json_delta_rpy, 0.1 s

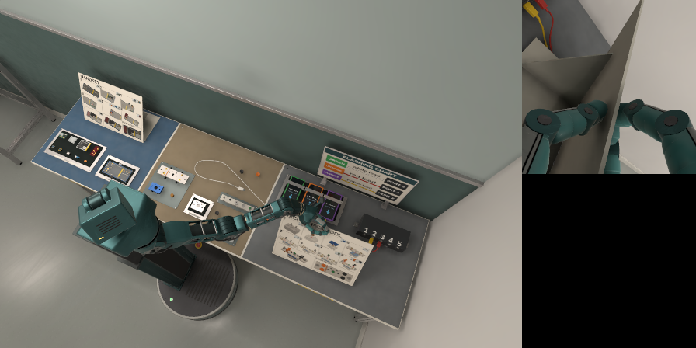R 661 361 252, 86 -25 -44, -1 -88 48, 0, tips 0 -10 152, 5 3 149, -5 3 151. Base. Camera 605 -118 1848, -19 36 -91, 92 39 -3

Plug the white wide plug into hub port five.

{"arm": {"grip": 0.21, "thumb": {"thumb_x": 0.0, "thumb_y": -1.8, "thumb_z": 2.0}, "index": {"index_x": 5.3, "index_y": 2.9, "index_z": 1.4}, "middle": {"middle_x": -3.6, "middle_y": 2.5, "middle_z": 3.6}}}
